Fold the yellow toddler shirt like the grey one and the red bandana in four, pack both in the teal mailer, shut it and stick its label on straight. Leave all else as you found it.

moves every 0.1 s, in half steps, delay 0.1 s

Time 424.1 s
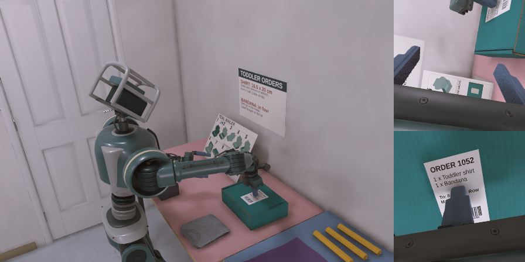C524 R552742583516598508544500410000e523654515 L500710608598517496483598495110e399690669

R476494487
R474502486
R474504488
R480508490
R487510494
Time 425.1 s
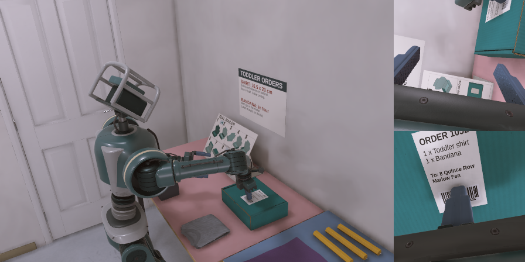C524 R545744579516598508543500410000e524651511 L500710608598517496483598495110e399690669

R500510500
hold
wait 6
R500498500
R500484500500500500510
R500470500501500497508
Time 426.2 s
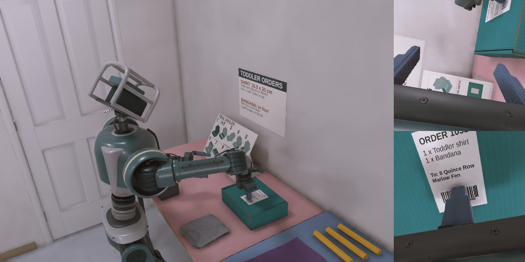C524 R545743579516598508544500410000e524651511 L500710608598517496483598495110e399690669

R497462497501500496522e500470487
R494462494502498495500e499462485
R492462490506498492533e500464475
R492462484507500489500
R491460482504500488533
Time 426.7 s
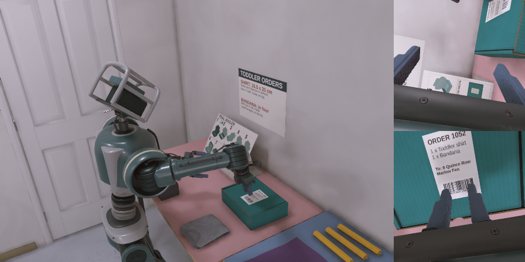C524 R543732577523597512544500410034e524642505 L500710608598517496483598495110e399690669

R491460480504500488500
R490460478507500489528
R490460478506500487500
R490460478505500485522
R492462477506500487500
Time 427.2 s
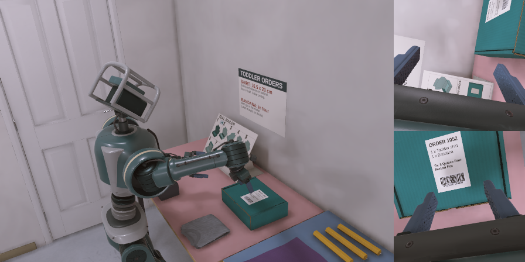C524 R541722572533593516544500410074e523635497 L500710608598517496483598496110e399690669

R494464477506500487514
R494466477506500487500e490476472
R493466479506500487511e491480467
R493468479506500487500e493498462
R495472479506500487509e495512457
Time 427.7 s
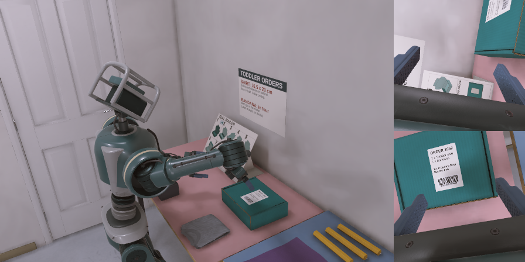C524 R538711565546586523544500410103e520630485 L500710608598517496483598495110e399690669

R496474478505500490500e495510462 L500500500
R496478482503500490500
R497486491
hold
hold
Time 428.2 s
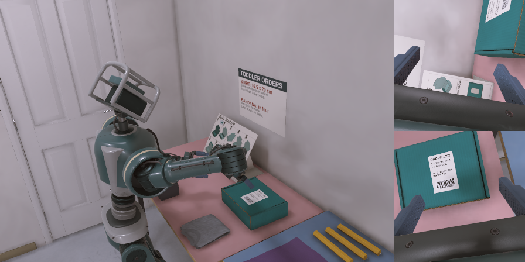C524 R538706561551582525545499410110e519631479 L500710608598517496483598495110e399690669

hold
hold
hold
hold
hold
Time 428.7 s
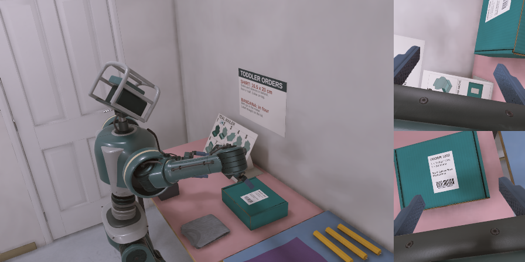C524 R538706561551582525545499410110e519631479 L500710608598517496483598495110e399690669

hold
hold
